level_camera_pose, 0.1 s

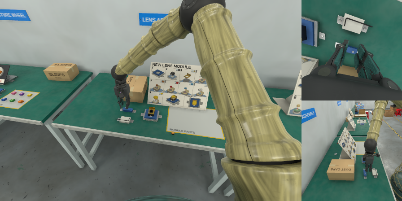R -170 585 642, 0 100 -1, -99 0 17, 28. Base. Camera 668, 0 65 76, 100 0 0
R458646411500600499401500517028 B500500500

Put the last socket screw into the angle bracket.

R455652412500600500401500517028
